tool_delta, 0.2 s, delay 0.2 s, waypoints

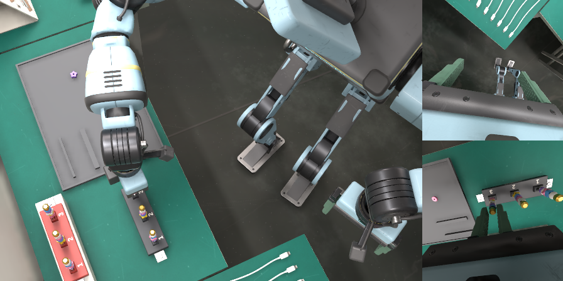R -125 1199 404, 0 100 -1, 43 0 -90, 18. L 314 1044 268, 0 100 0, -77 0 64, 110. Base. Camera 2099, 4 92 39, 100 -4 0

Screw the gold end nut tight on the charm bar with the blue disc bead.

R499501501500500401500 L500500500 B500500500
